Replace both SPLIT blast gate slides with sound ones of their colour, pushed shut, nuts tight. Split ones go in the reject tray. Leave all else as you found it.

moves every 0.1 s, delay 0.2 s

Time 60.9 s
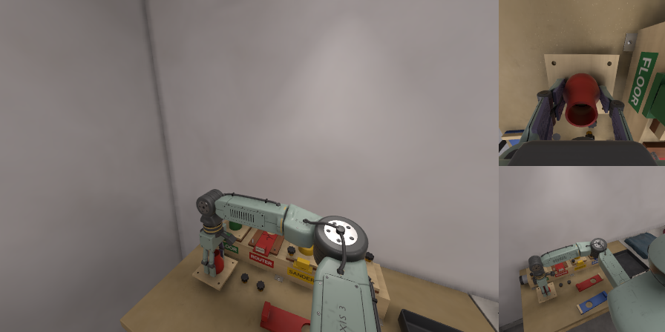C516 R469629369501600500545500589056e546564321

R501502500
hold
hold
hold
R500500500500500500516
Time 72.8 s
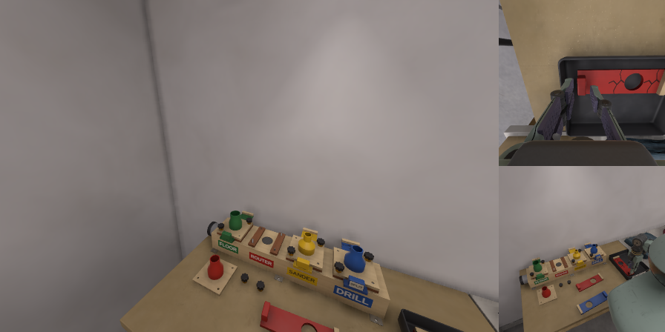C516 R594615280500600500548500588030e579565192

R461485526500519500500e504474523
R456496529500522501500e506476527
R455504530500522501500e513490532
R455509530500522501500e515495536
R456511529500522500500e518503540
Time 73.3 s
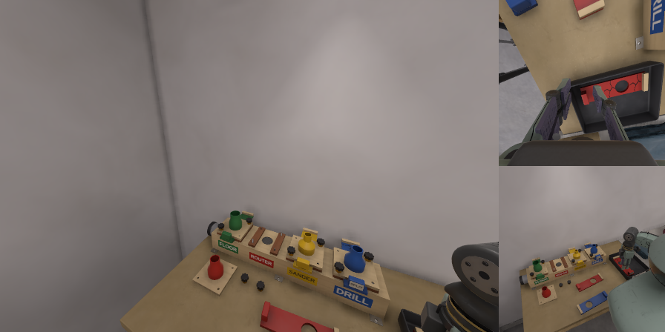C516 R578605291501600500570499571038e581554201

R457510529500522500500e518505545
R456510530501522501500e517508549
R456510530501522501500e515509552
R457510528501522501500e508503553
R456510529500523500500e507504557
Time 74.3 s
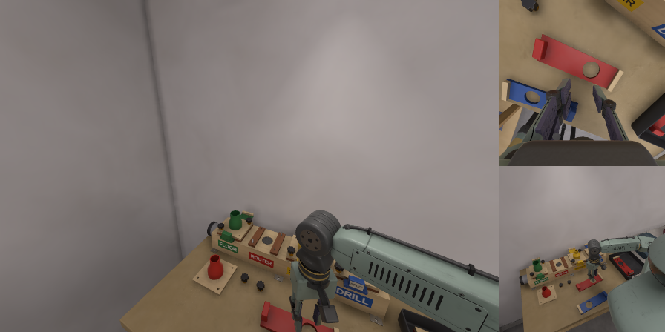C516 R533615321501600499600499500038e591555254

R464508524500518500500e484499544
R472506519501515500500e485494531
R485503510e492496515
R496501503501503501500
hold
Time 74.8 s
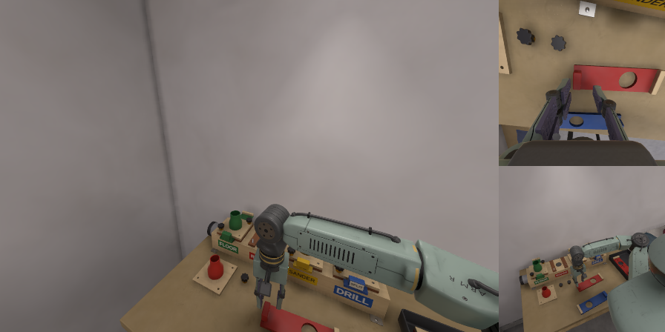C516 R513619334501600499594499467038e584556279

hold
R500506500
R501514501
R501523501
R501526500
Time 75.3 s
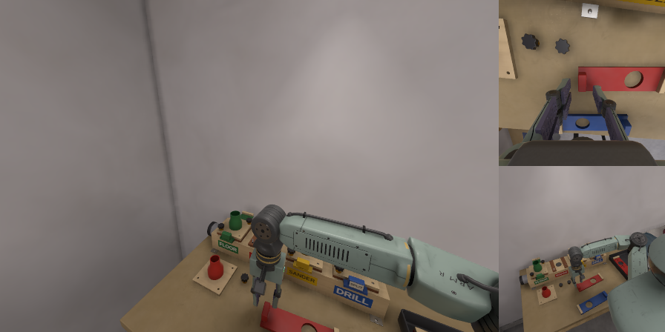C516 R512621335500600500593500464038e584557281

R500522500
R500514500
R500507500e499499501
Re499498500
hold
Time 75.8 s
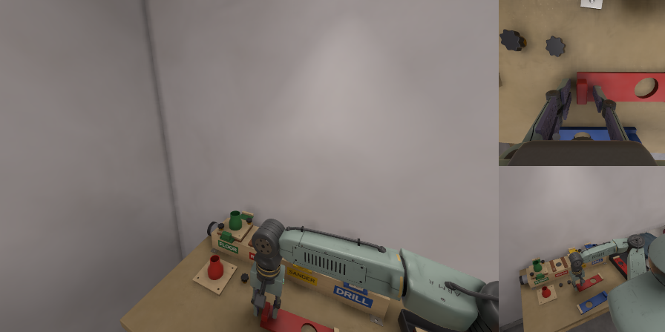C516 R512631336500600500593500464038e585562282

R500500499500500500472
hold
R500500500
hold
hold
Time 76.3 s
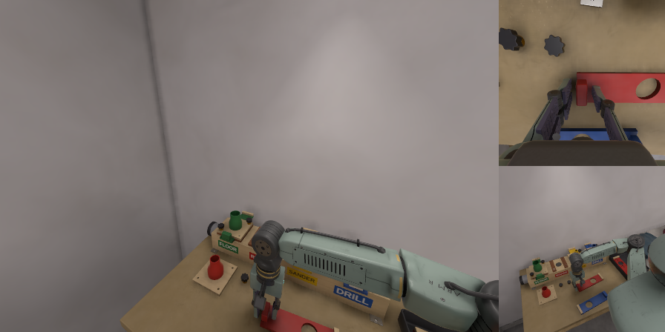C516 R512632335500600500593500464032e585561282

hold
hold
hold
hold
hold
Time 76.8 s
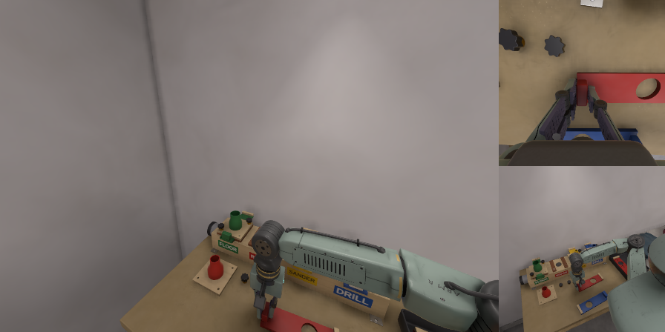C516 R512632336500600500593500464017e585561282

R500490500500500500504
R500479500
R500464500
R500454500e497489497
R500449501500499500500e497494501
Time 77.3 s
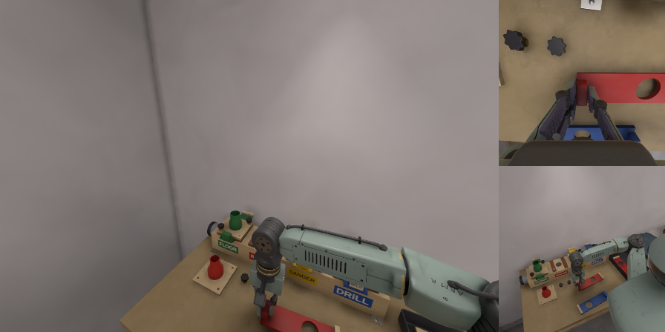C516 R512628336500600500593500464017e585560281

R500448503499497500500
R500450508499491499500
R499451513500485499500
R497456521500476500500e485488516
R497461528500467500500e482489520
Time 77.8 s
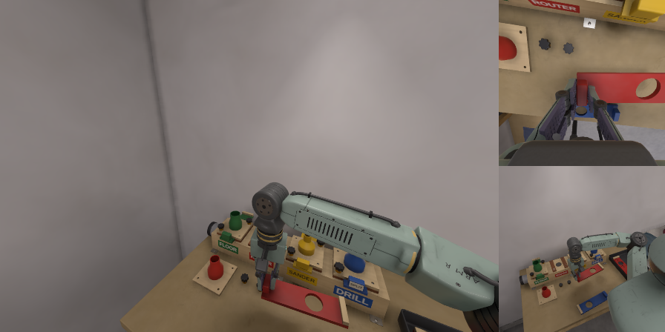C516 R512600338500600500596500473017e581554283

R497469534500460499500e480496527
R497478538500456499500e480504531
R497489539500455500500e480511533
R497498539501455500500e481511529
R497511537501456499500e484511524
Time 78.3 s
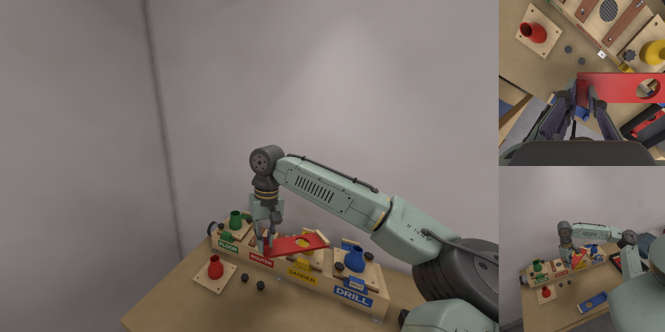C516 R511584352500600500596500529017e574552293

R497524534501461499500e487507517
R497538526501469500500e494508510
R499545519501479500500e501515506
R500541509501489500500e505520504
R500533504501495500500e505517502
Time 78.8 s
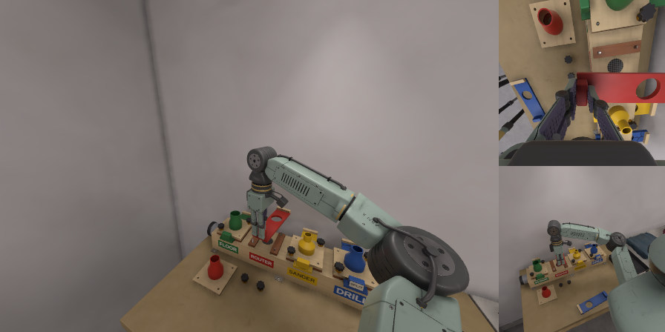C516 R509591369500600499554501584017e566557304

R500519501
R500507500
hold
hold
R501505500503500505500
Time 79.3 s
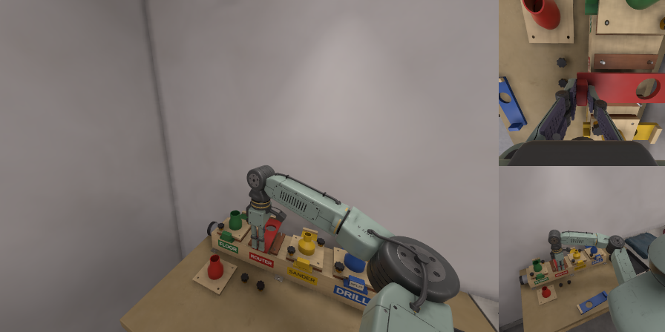C516 R509605372500600500545500589017e568563306

R501510500505500509500
R502511500504500508500
R501508500
R501505499
R503503498
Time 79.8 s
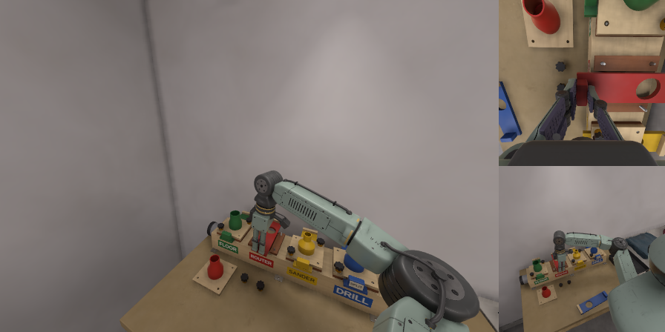C516 R510608372491599505545500590017e572568302

R502503499500500498500
R500503500499500496500
R499504501497501494500
R499503501497501494500
R499503501498500495500
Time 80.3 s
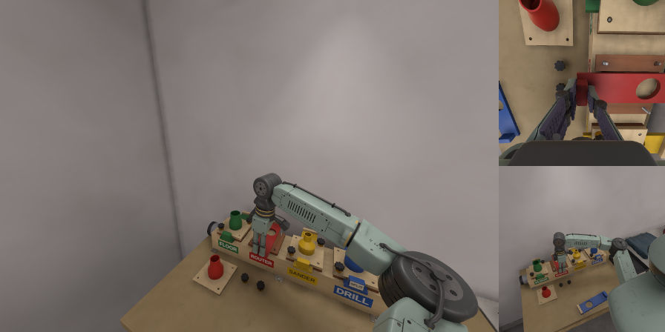C516 R510610371494600504544499590017e573569302

R499502500499500497500
R500501500499500498500
Re499496500
hold
hold
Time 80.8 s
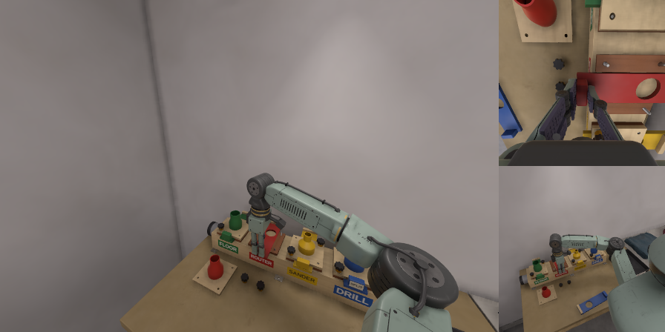C516 R510612372500600500545500590017e569567306

R500500500500500500513
hold
hold
hold
R500499500500500500540
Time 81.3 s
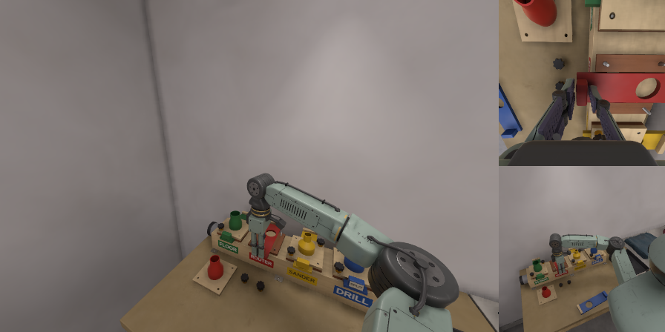C516 R510612372500600500544500590028e569566306

R500491500500500500540
R499481500500500500540
R497469500
R494462499e491481501
R483471499e486481505
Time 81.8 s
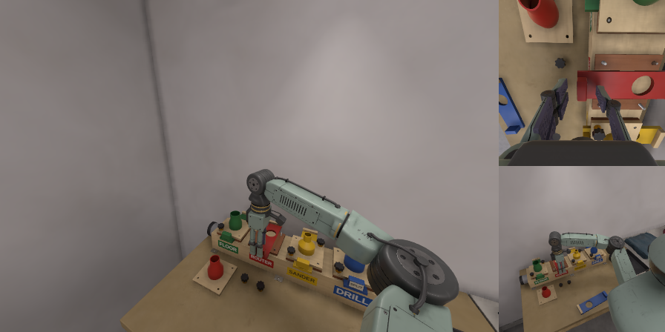C516 R509607372500600500544500590053e568565306

R471488498
R462507498
R457516498
R456521497e479504517
R455521497
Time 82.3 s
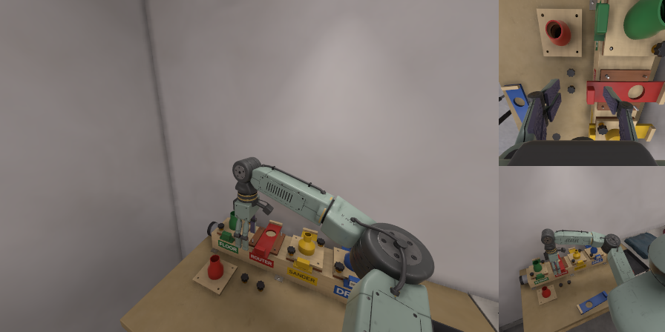C516 R497599371500600500545500590073e561559310

R457521497
R458520497
R464518498
R472513498e484503509
R485507499
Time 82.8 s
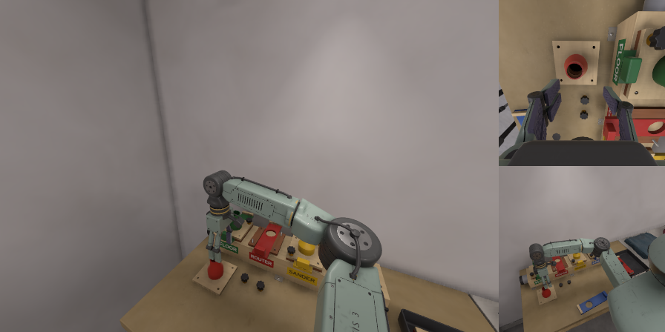C516 R474610369501600500544500590074e549562319

hold
hold
hold
R500507500
R500515500500501500500
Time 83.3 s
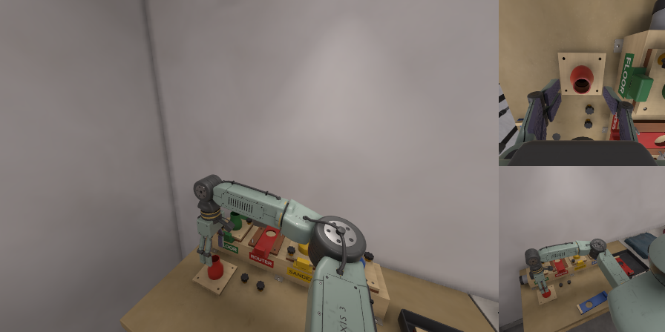C516 R469612369500600500545500590073e545563322

R500525500
R500531501
R500534500e503515502
R500531500e503512501
R500522500
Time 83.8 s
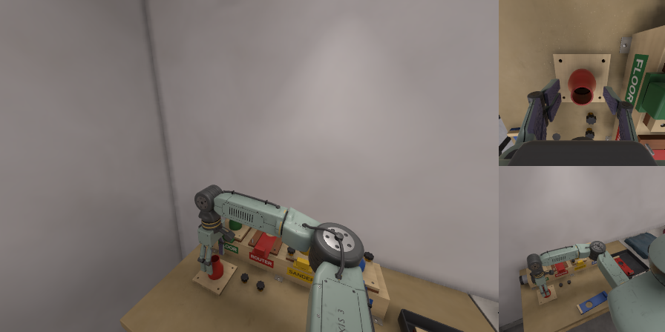C516 R469625369500600500545500589073e546570323

R500514500
R500507500
hold
hold
R500500500500500501479
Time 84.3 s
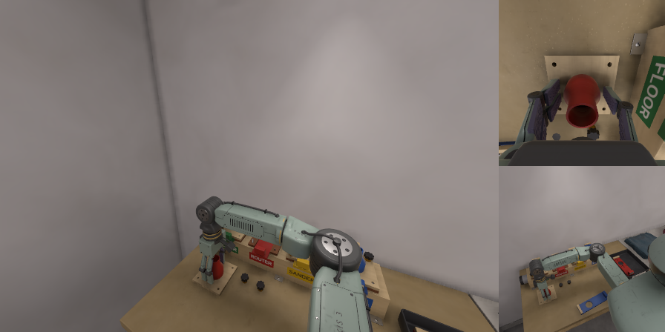C516 R469632369500600500545500589074e546573323

hold
R500500500500500500500
hold
hold
hold
hold
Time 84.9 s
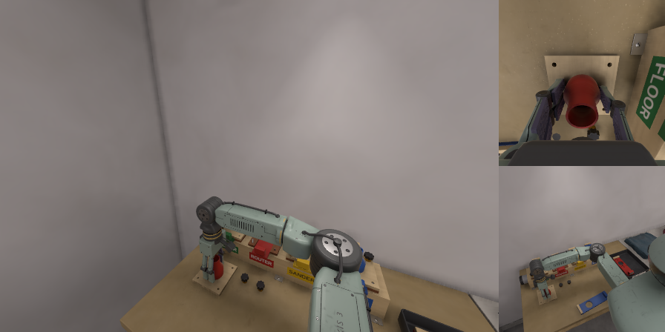C516 R469632369500600500545500589057e546573323

hold
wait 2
R500490500
R501479500
R502464500e500481496
R503453500e499476495
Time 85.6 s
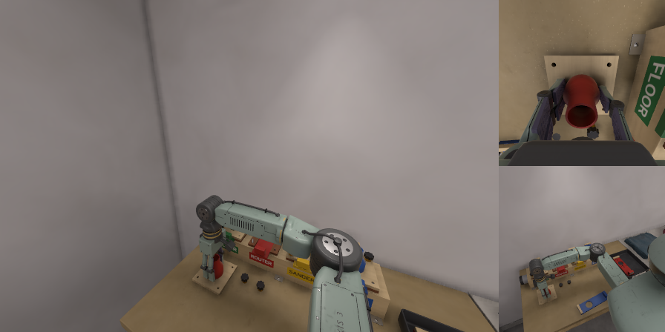C516 R469629369500600500545500589056e546572323

R507449499e501475493
R513449499e504477491
R523455498e510479488
R531462498e517484485
R540472500e523490483
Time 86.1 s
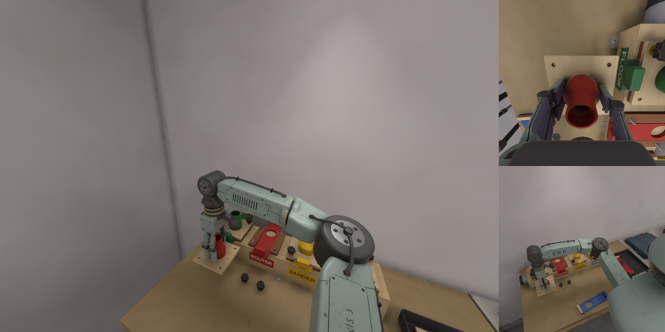C516 R473606369500600500545500589056e547562320

R546481503e525495482
R548489510e523499484
R548493517e517501488
R545495525e510502493
R543497529e504502498
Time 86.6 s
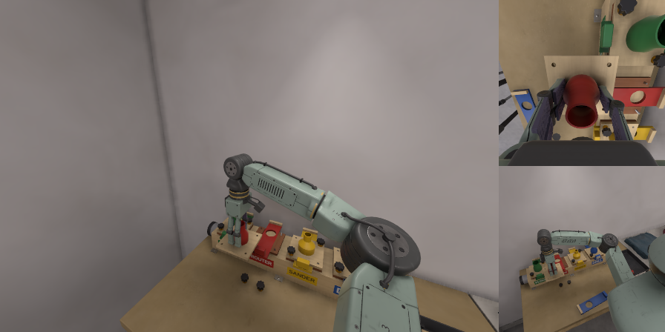C516 R494595371500600500545500589056e558557312

R540499533e499503502
R536504534e495504506
R526515529e496509506
R518525521e500512504
R509525511
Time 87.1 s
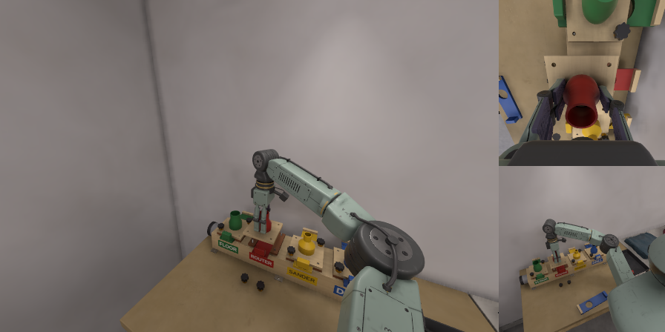C516 R515595386499600499545501589056e559559311

R503519504
R500509501
hold
hold
hold
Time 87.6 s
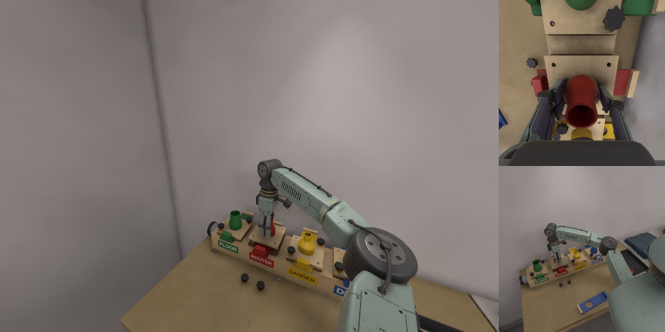C516 R519604390500600500545500589056e560564313

R499500499
R499501499
R500502500
R500503500
R500504500
R500505500
R500505500
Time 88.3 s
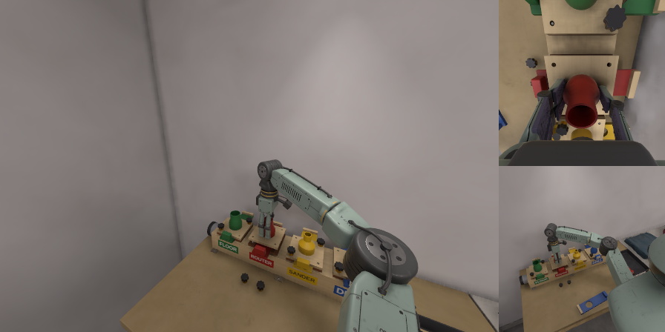C516 R519605390500600500545500589056e560564313

R500504500
R500504500
R500504500
R500505500
R500505500
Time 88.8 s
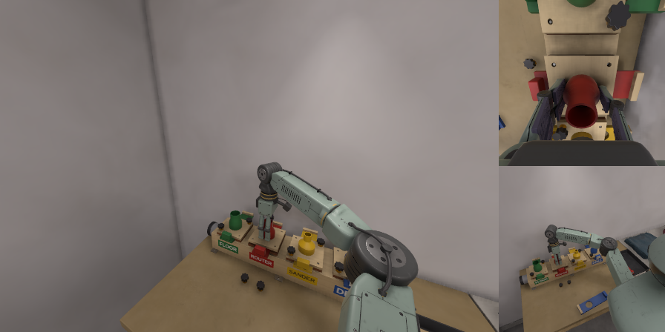C516 R518607390500600500545500589056e561566313

R500504500
hold
hold
R500501500500500500516
hold
hold
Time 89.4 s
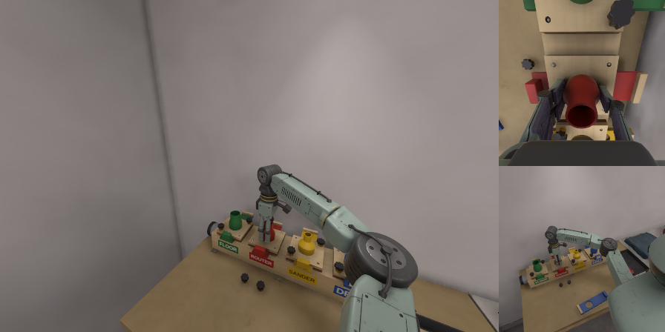C516 R519609390500600500545500589056e561567313

hold
hold
hold
R500495500
R500485500
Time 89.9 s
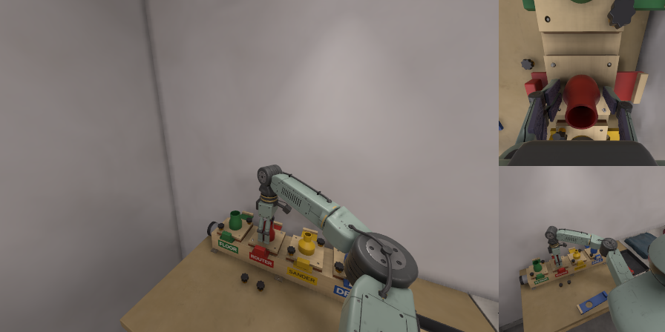C516 R519610390500600500545500589072e561567313

R500472500e494484500
R500459500e490477500
R499452498500499500500e488475500
R499451496500497500500e488477499
R497463488500489500500e496483495
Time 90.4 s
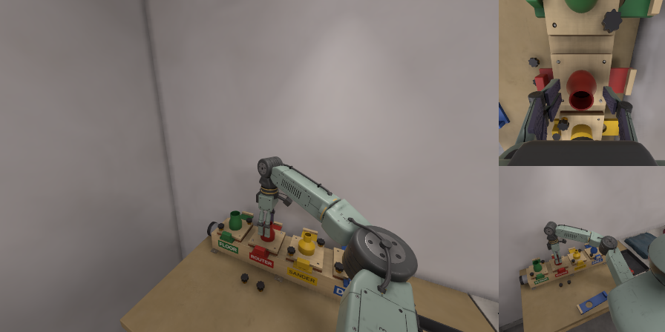C516 R519599390500600500545500589072e559561313

R494485476500477500500e511494489
R492506465500467500472e524506485
R490519460500462500500e529508480
R489526457500460500500e528506478
R489529455499459500500e526511480
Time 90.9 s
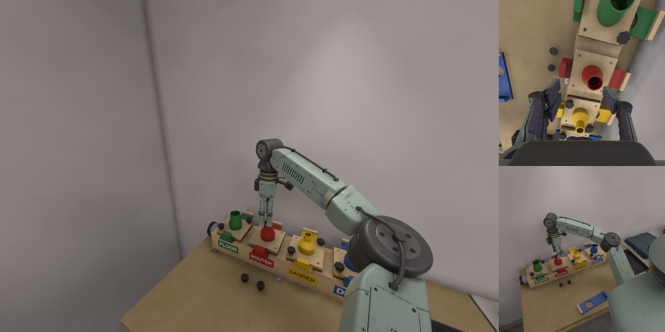C516 R516586381500600501518499598072e561555309

R490530458499461500500e523516484
R491533463499465500500e520511483
R493539470499473500500e516510486
R496546481499483500500e512516492
R498546492499492501500e509523498
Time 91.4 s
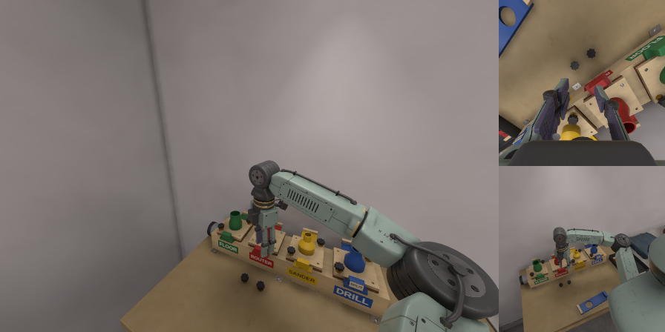C516 R510602359501600501447499585044e575561297

R499538498e505520501
R499525499e503513501
R500512499
hold
hold
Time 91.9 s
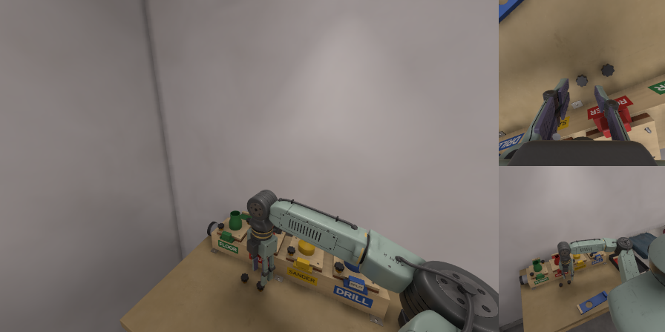C516 R509620355500600500438500579044e578569297

hold
R500506500
R499513501
R499522500
R499525500
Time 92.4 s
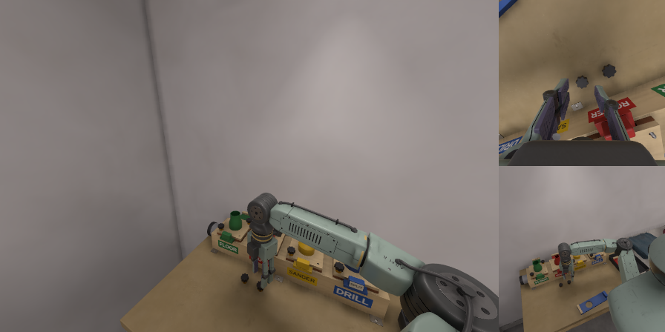C516 R510622355500600500438500579044e578570296

R500522500e500507501
R500513500e499502501
R500506500e500502500
R500502500500500500500
hold
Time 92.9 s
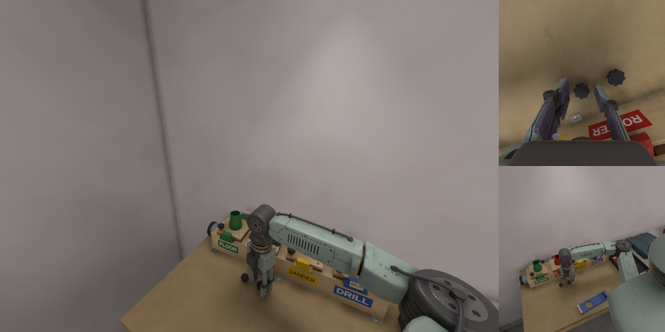C516 R509631355500600500438500579044e578574297

R500500500500500500478
hold
hold
hold
hold
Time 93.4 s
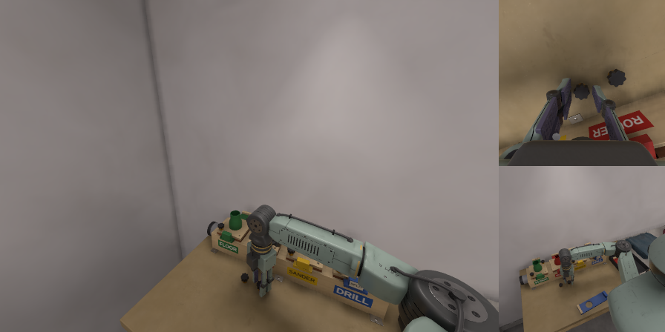C516 R509632355500600500438500579033e579574297

hold
hold
R500499500500500500496
hold
R500500500
hold
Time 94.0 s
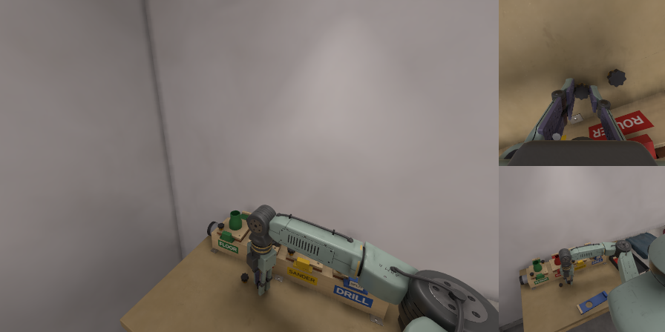C516 R509632355500600500438500579026e579574297

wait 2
R500490500
R500478500
R500463500500499500500
R501453502500498500500e494475500
R503447506499495500500e492473501
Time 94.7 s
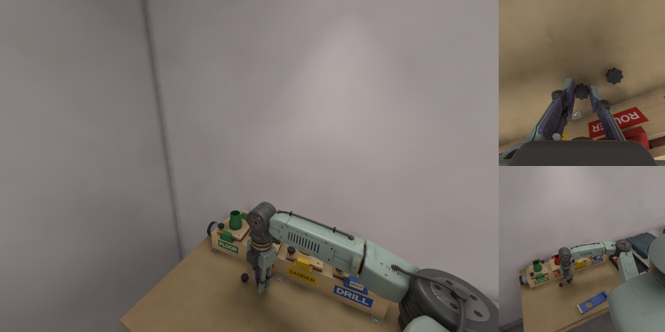C516 R509626355500600500438500579026e578571297

R506447510499492500500e491475502
R510453517500486500500
R515456524500481499500
R519463532500474499500
R522471537500470500500e484486511
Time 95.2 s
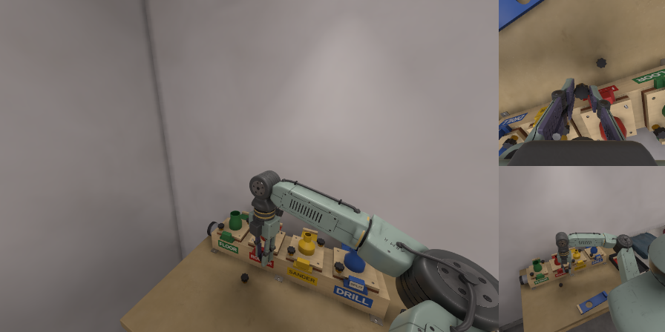C516 R512603359500600500430500571026e575562298

R525478541500466500500e482483510
R527482544501464500500e480488514
R527487546502463499500e477497519
R528493546501463499500e474501522
R524506538501469499500e480506519
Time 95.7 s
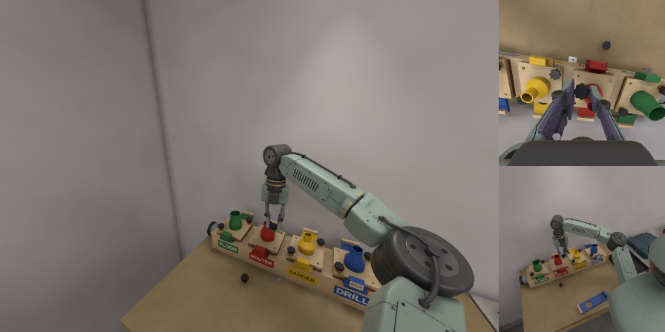C516 R523588378499600499403500525026e566556304

R518521528501477499500e490512513
R510537517501487499500e502519505
R504546508501494499500e510523501
R501538502
R501524500
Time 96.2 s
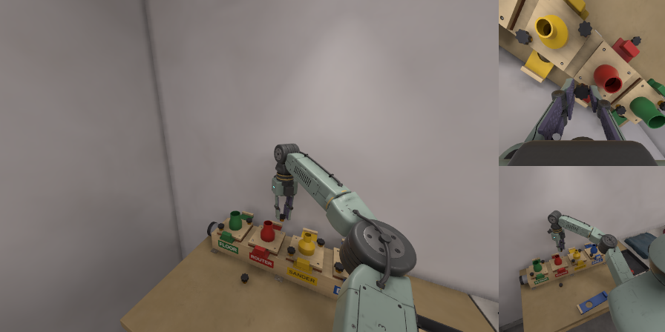C516 R533593395500600499402500478026e558560313

R501511500
hold
hold
hold
hold
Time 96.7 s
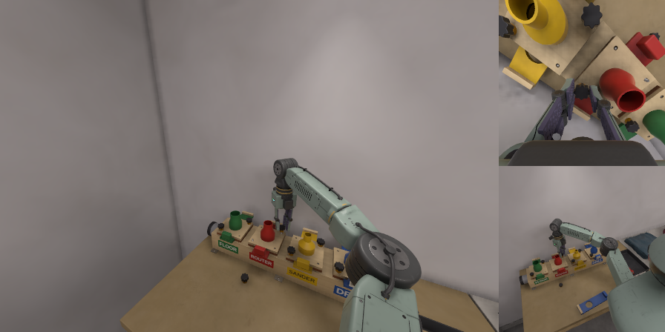C516 R534604395500600500403501477026e561566312

R500501499
R500502499500500501500
R500504500
R500505500
R500505500
R500503500
hold
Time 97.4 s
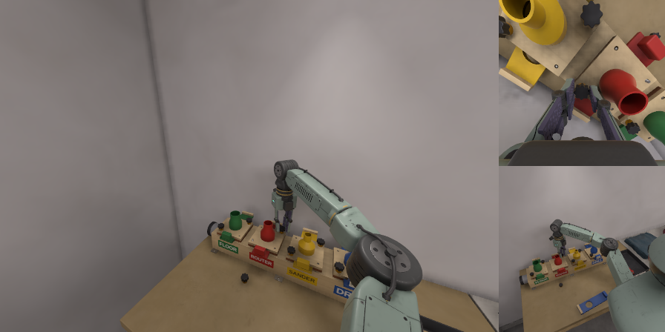C516 R534606395500600500403500477026e562567312

hold
R500501500500517500500
R500501500500535500500e499495501
R500501500500544500500
R500501500500545500500
R500501500499544500500e499499500
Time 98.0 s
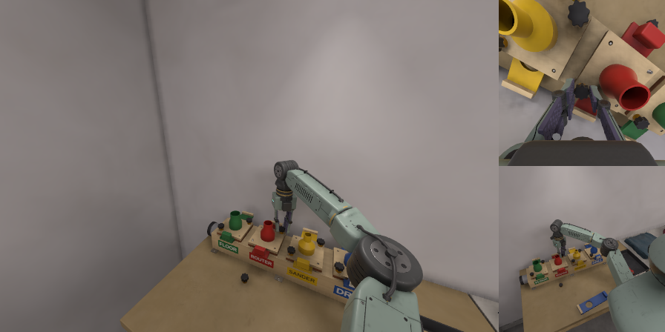C516 R534606395500600500400500500025e562567312

R500501500499545500500
R500501500500544500500e499496501
R500500500500541500500
R500499500500527500500
R500497500500513500500
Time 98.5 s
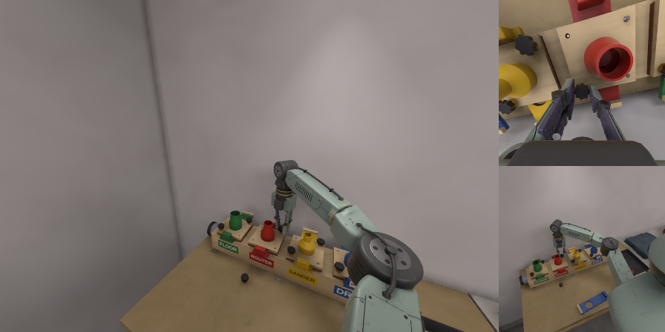C516 R534606395500600500430500571025e562565312

hold
hold
R500500500
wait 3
R500500500500500500510
R500500500500500500508
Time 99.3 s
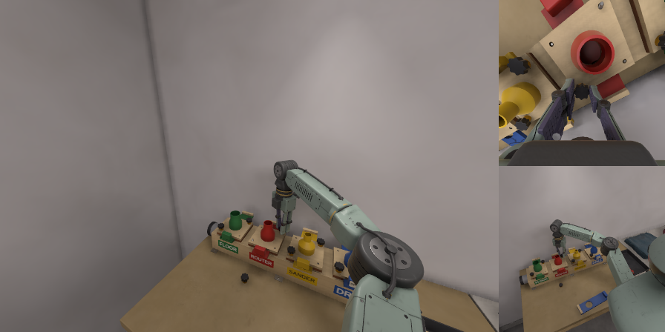C516 R534606395500600500449500586025e562565311

hold
hold
R500500500500499500500
R500501500500486500500
R501502500500469500500
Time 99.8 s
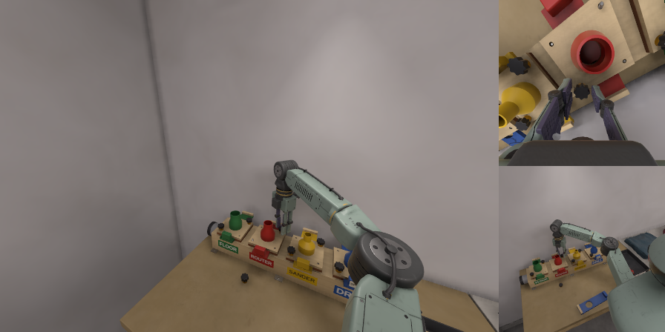C516 R534606395500600500449500586034e562565311

R501502500500458500500e500502501
R501501500500456500500
R500499500500456500500
R500500500500455500500e499501502
R500500501500455500500
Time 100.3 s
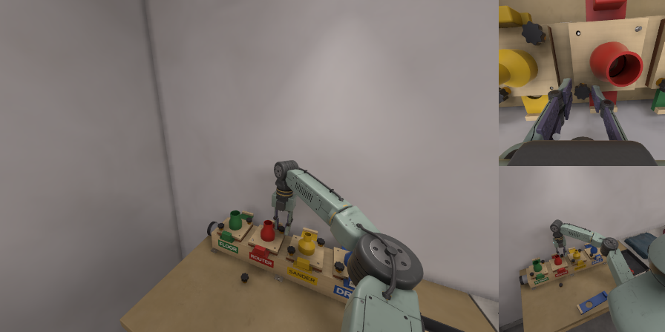C516 R534606395500600500410500544034e562566312

R500500501500457500496
R496500508500471500500
R492500515500486500500
R495500501
R501500479e521499483
